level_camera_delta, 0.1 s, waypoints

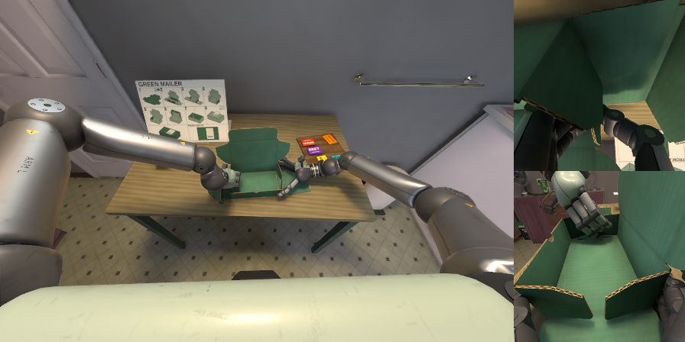R 84 620 425, -96 27 -3, -4 -1 100, 126, tips 0 -87 137, 23 89 137, 0 77 144, -23 74 146. L -122 625 426, 4 82 58, -99 -5 14, 0, tips 0 2 140, 23 -17 147, 0 -12 144, -23 -16 146. Base. Camera 1459, 0 80 59, 100 0 0

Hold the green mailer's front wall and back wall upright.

R496501503500501500500t500500501i500502499m500501500r500502499 L500508496498501501500t500483488i500508498m500519491r500500500 B500500500
